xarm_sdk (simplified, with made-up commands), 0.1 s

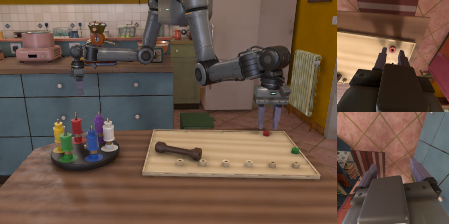R 497 -261 838, 0 0 -100, 0 -100 0, 94. L -64 659 905, 0 0 -100, -93 37 0, 35. Base. Camera 484 1438 1247, -26 -91 -31, -96 28 -1
right.set_servo_cartesian([496.9, -260.6, 837.7, -180.0, 0.0, 0.0])
right.set_gripper_position(850)
left.set_servo_cartesian([-64.4, 659.5, 904.8, -179.8, -0.1, -111.6])
left.set_gripper_position(312)
base.move(0.0, 0.0, 0.0)

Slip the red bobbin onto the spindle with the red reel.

right.set_servo_cartesian([497.2, -260.7, 837.8, -180.0, 0.0, 0.0])
left.set_servo_cartesian([-63.4, 659.2, 891.8, -179.8, -0.1, -111.6])
